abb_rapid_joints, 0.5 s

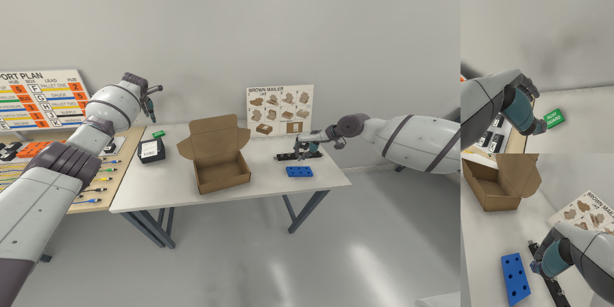R joints 81 76 -76 103 92 -43 -19, 658 -420 941, 0 -1 -100, 77 64 -1, 0, tips 21 44 153, 24 71 155, 9 55 79. L joints 87 23 -46 46 27 -70 42, 1022 355 997, 0 -1 -100, -88 -48 0, 61, tips 21 -17 153, 30 -99 154, 6 -99 154. Torso joints 510. Base. Head -7 45. Camera 175 -10 1483, 70 -9 -71, -12 -99 0
T_ROB_R: MoveAbsJ [80.8,76.3,-76.1,102.6,91.7,-42.9,-19.3], vmax, fine, tool0;
T_ROB_R: g_MoveTo 0.0;
T_ROB_R: Set_thumb [20.8,44.4,152.8];
T_ROB_R: Set_index [24.3,71.1,154.6];
T_ROB_R: Set_middle [8.8,55.1,79.1];
T_ROB_L: MoveAbsJ [86.9,23.4,-45.6,45.6,27.0,-70.1,42.4], vmax, fine, tool0;
T_ROB_L: g_MoveTo 60.6;
T_ROB_L: Set_thumb [21.2,-17.5,153.0];
T_ROB_L: Set_index [30.0,-98.5,154.2];
T_ROB_L: Set_middle [5.6,-98.5,154.4];
Set_torso [509.7];
Set_base [0.0,0.0,0.0];
Set_head [-6.9,45.0];

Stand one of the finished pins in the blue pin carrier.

T_ROB_R: MoveAbsJ [79.6,75.6,-78.4,106.7,85.4,-39.7,-12.3], vmax, fine, tool0;
T_ROB_R: Set_thumb [22.6,56.2,148.9];
T_ROB_R: Set_index [26.2,59.1,150.6];
T_ROB_R: Set_middle [8.8,55.1,78.9];
T_ROB_L: MoveAbsJ [86.9,23.6,-45.6,46.0,27.0,-70.2,42.5], vmax, fine, tool0;
T_ROB_L: g_MoveTo 60.8;
T_ROB_L: Set_thumb [21.3,-17.3,153.0];
T_ROB_L: Set_index [30.0,-98.7,154.3];
